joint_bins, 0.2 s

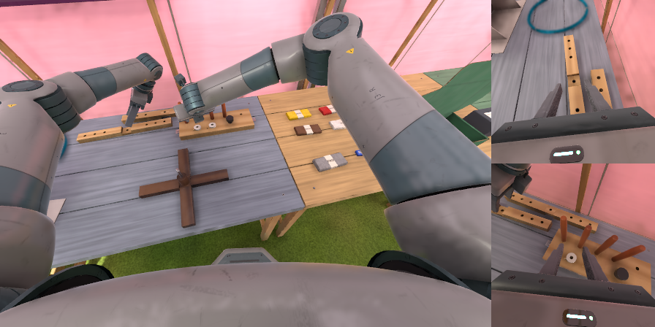R joints 97 -3 -114 88 -128 54 87, 701 194 94, 60 29 -75, 43 -90 0, 48. L joints 84 31 -97 58 -120 105 129, 726 482 71, -15 64 -76, 97 24 0, 58. Torso joints 668. Base. Camera 128 -1 581, 56 -2 -83, -4 -100 0

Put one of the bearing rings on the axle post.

121 128 126 126 118 126 133 95 123 124 127 121 127 122 128 115 128 128 128 128
